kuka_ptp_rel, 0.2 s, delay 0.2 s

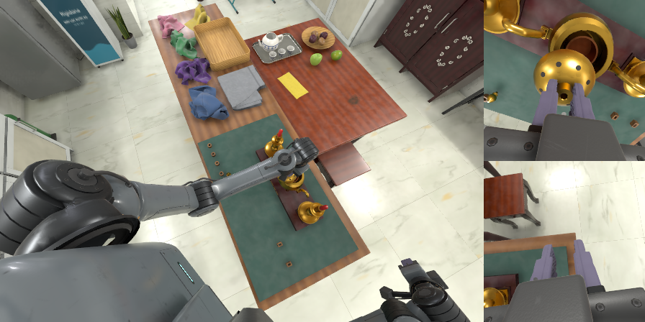R joints 1 -1 21 113 -6 -79 2, 509 -403 316, 54 -17 -82, -29 -96 0, 26. L joints 19 -6 -20 80 7 -100 9, 516 79 227, -1 1 -100, -10 -99 -1, 20. Torso joints 670. Base. Camera 199 40 978, 25 26 -93, 72 -70 0

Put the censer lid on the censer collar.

R: PTP_REL {A1 0.06, A2 0.01, A3 0.03, A4 -0.04, A5 -0.01, A6 0.00, A7 -0.02}
L: PTP_REL {A1 1.05, A2 -0.64, A3 0.08, A4 -2.58, A5 0.01, A6 1.41, A7 0.15}
L: GRIP(0.0)
